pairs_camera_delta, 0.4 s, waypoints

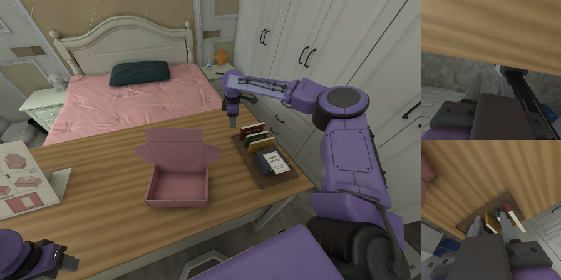R 109 -89 723, 12 64 76, 13 -77 63, 40. L -414 365 424, 3 72 69, 94 -25 22, 40. Base. Head -21 48. Camera 688, 0 -67 -74

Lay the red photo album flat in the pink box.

R: position x=+123 y=-25 z=+86 rotation rx=-2.4 ry=-11.8 rz=-21.2 | base forward=+0 left=+0 turn_left=+0.0
